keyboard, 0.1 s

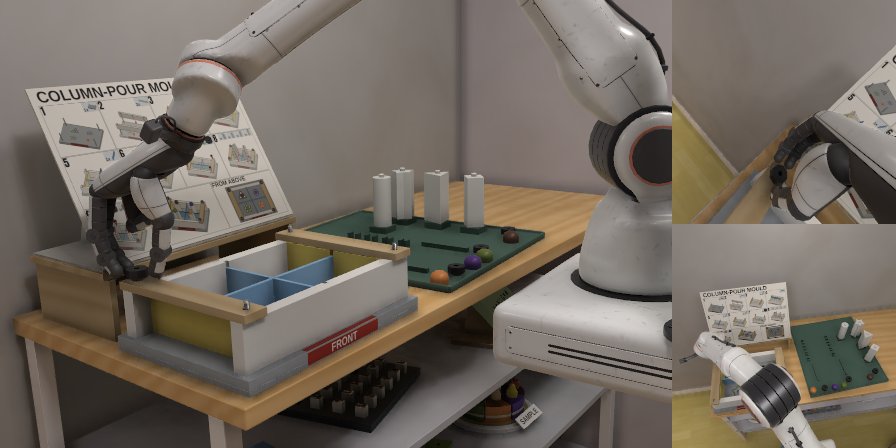R -298 298 1042, 0 100 0, -91 0 40, 36, tips 17 36 176, 35 92 177, 8 94 178, -14 59 82, -31 58 75. Base. Camera 426, -1 23 97, 100 4 0

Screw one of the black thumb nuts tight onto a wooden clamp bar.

> z8 thumb 0 2 0 index 0 -3 1 middle 1 0 1 ring 0 2 3 little -1 1 -1
